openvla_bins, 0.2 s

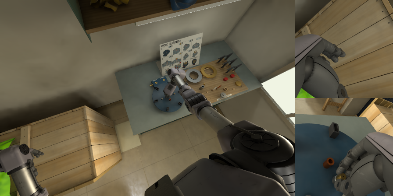R 190 -22 954, 0 36 93, -60 75 -29, 6, tips 15 35 124, 21 56 125, 5 54 125, -11 40 61, -27 38 55. L -578 346 564, 10 83 55, 56 41 -72, 96, tips 15 12 123, 26 -105 124, 5 -106 125, -16 -106 122, -40 -102 103. Base. Camera 943, 0 -36 -93

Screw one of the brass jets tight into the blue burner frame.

128 128 128 128 156 201 0 128 128 128 128 128 128 128 128 128 128 128 126 128 128 127 128 128 128 128 128 128 255 128 128 128 128 128 128 128 128 128 128 128 128 128 128 128 128 128 128
